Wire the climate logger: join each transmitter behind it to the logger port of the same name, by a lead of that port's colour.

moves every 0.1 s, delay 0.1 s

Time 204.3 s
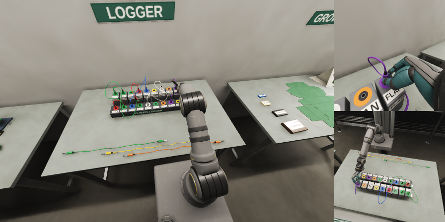C550 R519641437452570553573499569000t514531604i514550606m506537553e523573325

R499507500t500510496i501488496
R500503500t499499500i499500500
R500502500t499499500i500501500
Rt499498500i500501500
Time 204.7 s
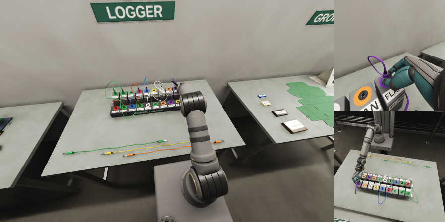C550 R519642436452571552572499569003t515530604i513553606m506537553e523573324

Rt499498500i500501500
Rt499494500i500504499m500500501
Rt499493500i500506499m500499504
Ri500504499
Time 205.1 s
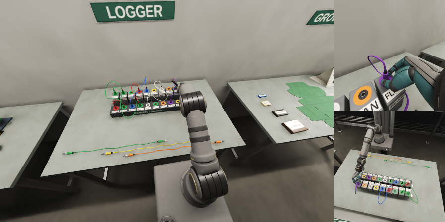C550 R519642436452571551572500569008t514526604i513555606m506537554e523573324

R501498500m500500505
R506494495t499499500i499499500m500500505
R512488489m500500505
R519478483i500499500m500500502
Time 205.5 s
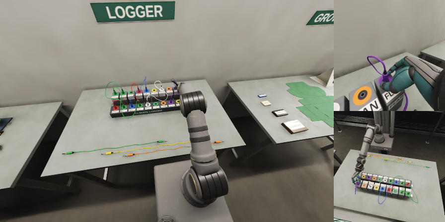C550 R520641436452571551572500569013t513522604i513558605m506536560e523573324

R523468479m500500501
R523457478
R521450478
R519449481
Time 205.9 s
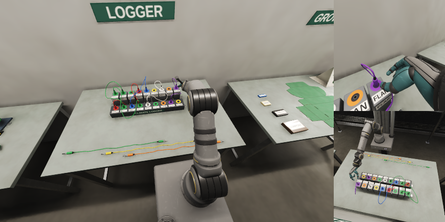C550 R526631429452571551572499569013t513521604i513557605m506536562e528564318

R516454484
R511469489
hold
R502493498
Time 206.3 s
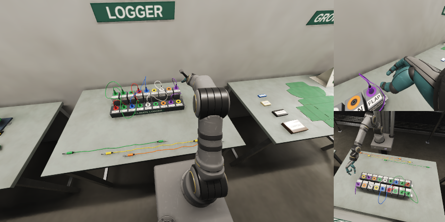C550 R531618425452571551572499569013t513521604i513557605m506536562e530556310

hold
hold
hold
hold
B501506500
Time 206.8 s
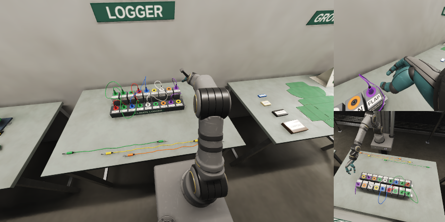C550 R531617424452571551572500569013t513521604i513557605m506536562e530556309

B502516500
B502527500
B503538500
B505547501
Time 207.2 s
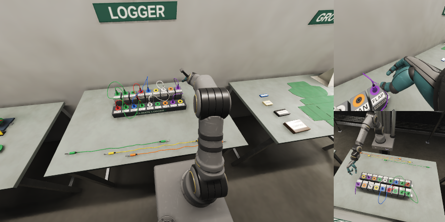C550 R531617424451571551572500569013t513521604i513557605m506536562e530556308

B506555501
B506561500
B506565500
B506567501
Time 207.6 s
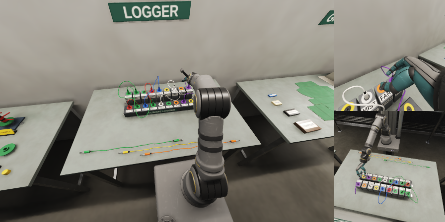C550 R531617424451571551572500569013t513521604i513557605m506536562e530556308

B506567501
B507566500
B507562500
B506556500
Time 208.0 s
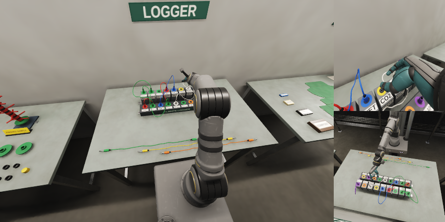C550 R531617424452571551572500569013t513521604i513557605m506536562e531556309

B504548501
B503539501
B503529500
B502518500
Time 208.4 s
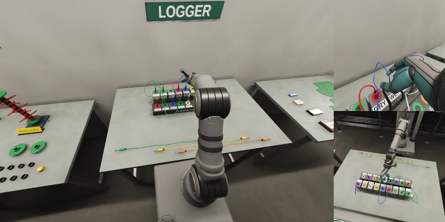C550 R532617424452571551572500569013t513521604i513557605m506536562e531556309

hold
hold
hold
hold
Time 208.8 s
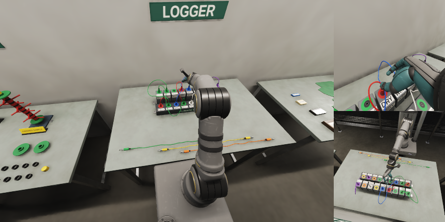C550 R532617424452571551572500569013t513521604i513557605m506536562e531556309

hold
hold
hold
R493502491500500502500
R485504481499501504500
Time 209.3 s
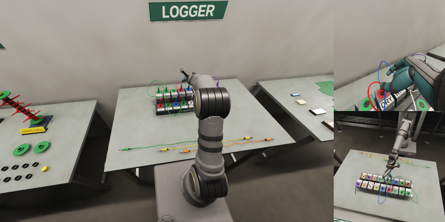C550 R531617424452571551572500569013t513521604i513557605m506536562e530556309

R476506470497501510500
R471508464495502516500
R468509460492502520500
R467510459490502522500
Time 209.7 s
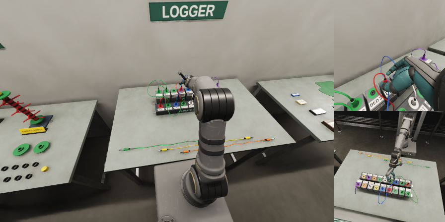C550 R525618417446567550573507568013t513521604i513557605m506536562e530552304

R466510458488501523500
R466511458487500523500
R465510458485499522500
R465510458483499520500
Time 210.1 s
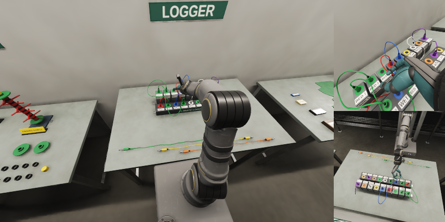C550 R514621404432558545569532564013t513521604i513557605m506536562e534549297

R464510457481499518500
R464510457479499516500
R464510457477499514500
R465510458476500512500
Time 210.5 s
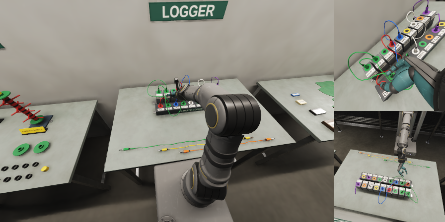C550 R502624390420550534560557556013t513521604i513557605m506536562e534547291

R466509459475501509500
R467509460474502507500
R468508462474503504500
R469508463474504503500
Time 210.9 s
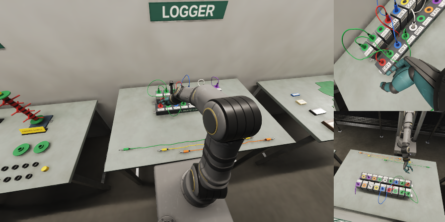C550 R491627377415547522552577538013t513521604i513557605m506536562e532546288

R470507465474505501500
R471507467474506500500
R473506469474507499500
R474506470474507498500
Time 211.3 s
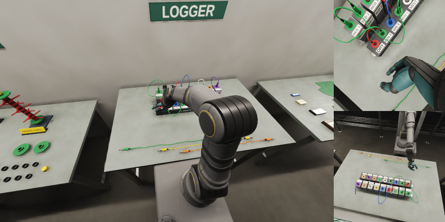C550 R481630365414550513551585512013t513521604i513557605m506536562e529546288

R475506471475508497500
R476505472475509496500
R477505473476510496500
R478505474476510496500
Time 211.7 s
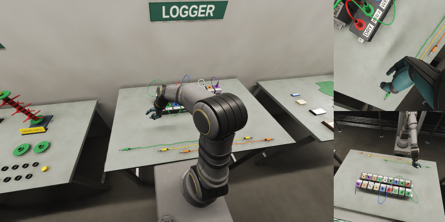C550 R472632355416555506553583484013t513521604i513557605m506536562e527547291

R478505475476511496500
R478505475477511495500
R479505476477512495500
R480505476477512495500
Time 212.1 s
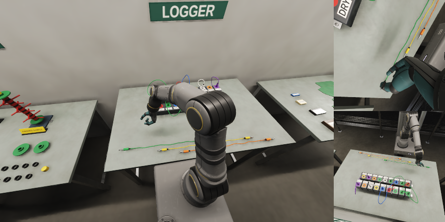C550 R465634347419559501553573457013t513521604i513557605m506536562e524549296

R481506477477513495500
R481507478478513495500
R482509479478514495500
R482511479479514495500
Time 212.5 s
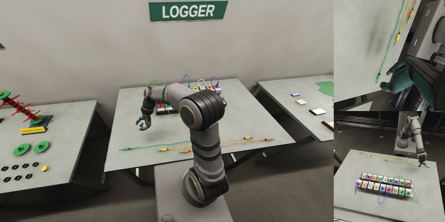C550 R459636339423563496549557434013t513521604i513557605m506536562e520552300

R483512480479515495500
R483513481479515495500
R484514481479515494500
R485515482480516494500
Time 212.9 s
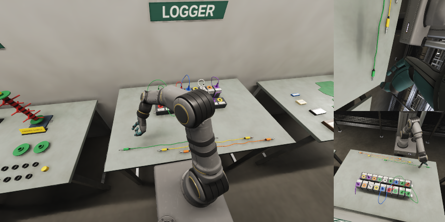C550 R453640333426566494540537416013t513521604i513557605m506536562e517555304

R486517482480516494500
R486519482481516495500
R485525481482516495500
R484529480485514496500
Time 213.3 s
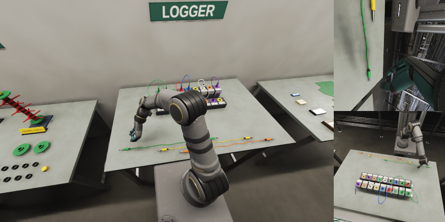C550 R448645327429570491526515405013t513521604i513557605m506536562e514559308

R486529482490510497500
R489525485
R493516491
R497508496499501500500
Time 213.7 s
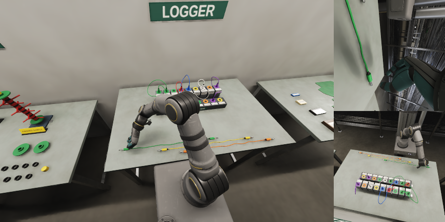C550 R444654321430571491514501401013t513521604i513557605m506536562e511564312

hold
hold
R501500500
hold
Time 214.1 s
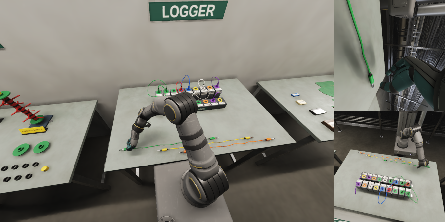C550 R443656320430571491513500401013t513521604i513557605m506536562e510565313

hold
R497507500e500506506
R493515500
R490524500500501500500
R490529501
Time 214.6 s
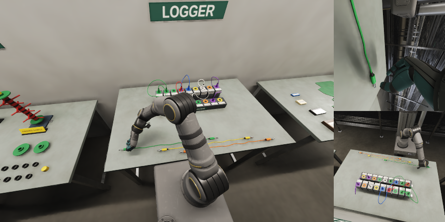C550 R441659320430571491513500401013t513521604i513557605m506536562e510566314

R493528500
R496523500
R499515500
hold
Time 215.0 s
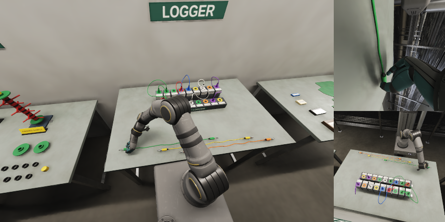C550 R439667320430571491512500401013t513521604i513557605m506536562e507573318

hold
Rt500501500i500498500
Rt500503500i500496500
hold
Rt501503500i501495500
